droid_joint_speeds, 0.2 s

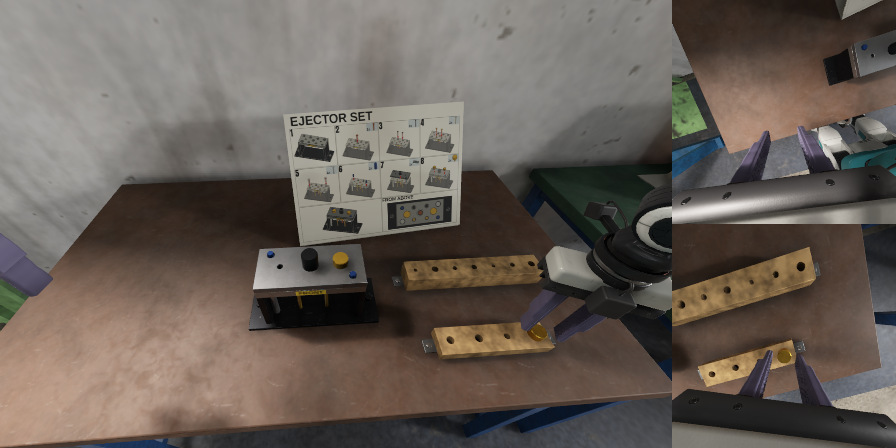R joints 115 79 -127 122 88 -77 63, 354 -360 55, 0 0 -100, -36 -93 0, 42. L joints 121 80 -90 122 -68 112 -139, 318 356 259, 0 0 -100, -10 -100 0, 50. Torso joints 355. Base. Camera 151 -1 507, 71 0 -71, 0 -100 0

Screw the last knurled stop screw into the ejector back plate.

[-0.56, 0.04, 0.39, -0.04, -0.18, 0.07, 0.00, 0.68, -0.01, 0.01, 0.00, 0.02, -0.01, -0.01, 0.00, 0.60, 0.006, 0.000, 0.000, 0.00]
